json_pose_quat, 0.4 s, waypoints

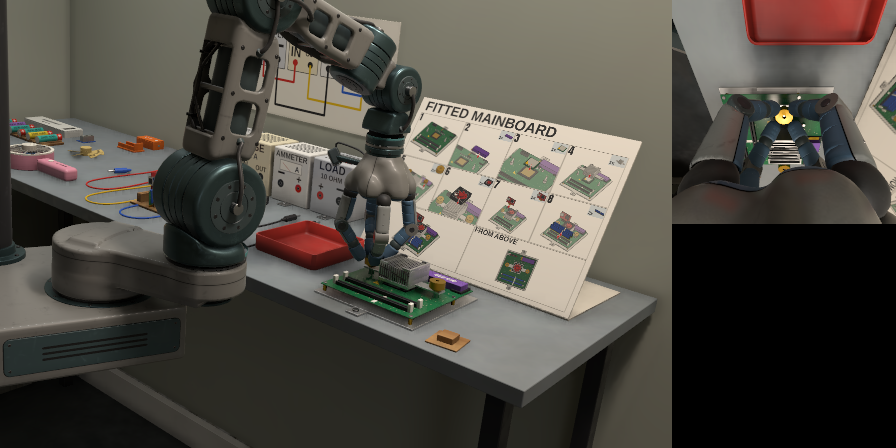R 469 -72 55, 1 0 -100, 91 -42 1, 22, tips 0 -21 158, 21 0 157, 0 21 158, -21 0 157. Base. Camera -235 -1089 469, 50 81 -29, 86 -50 9
{"arm": {"position": [0.469, -0.072, 0.055], "rotation": [0.003, 0.843, 0.537, 0.002], "gripper": 0.022, "thumb": [0.000, -0.021, 0.158], "index": [0.021, 0.000, 0.157], "middle": [0.000, 0.021, 0.158], "ring": [-0.021, 0.000, 0.157]}, "base": [0.000, 0.000, 0.000]}

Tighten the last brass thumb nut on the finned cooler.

{"arm": {"gripper": 0.000, "thumb": [0.000, -0.004, 0.150], "index": [-0.001, 0.000, 0.146], "middle": [0.000, -0.003, 0.145], "ring": [0.002, 0.000, 0.146]}}
